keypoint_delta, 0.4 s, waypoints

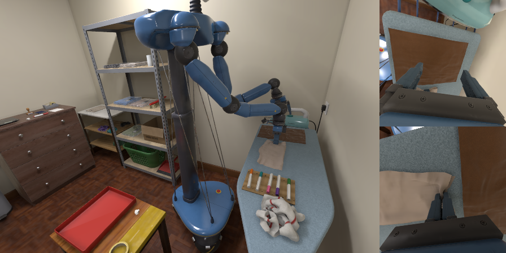R 513 583 961, 0 100 -2, 50 2 87, 8. L 616 461 1130, 29 94 -17, 82 -33 -47, 94. Base. Camera 1476, -3 41 91, 100 8 0

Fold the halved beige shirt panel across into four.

R496504496502501502497501495 L501501500 B500500500
